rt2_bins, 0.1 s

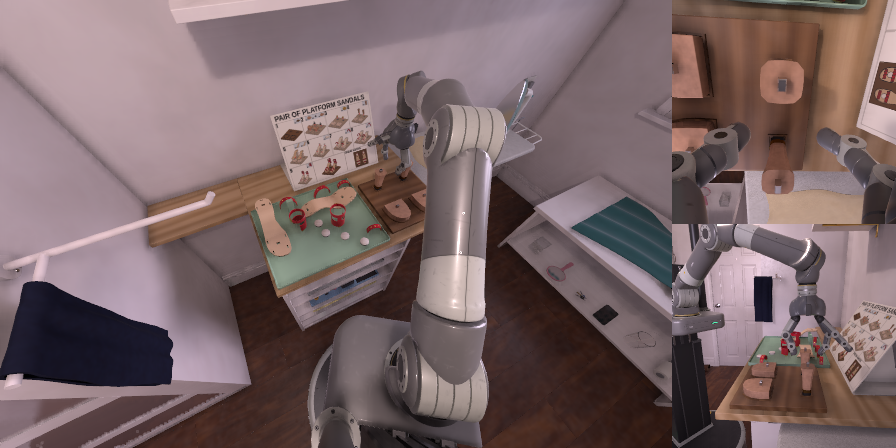R 763 60 133, 4 2 -100, 82 56 4, 66, tips 0 -46 175, 30 122 159, 0 43 178, -30 125 157. Camera 11 167 757, 57 9 -82, 15 -99 0

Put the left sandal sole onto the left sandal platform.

0 116 148 131 129 129 128 143 128 128 128 128 129 128 128 128 128 128 128 128
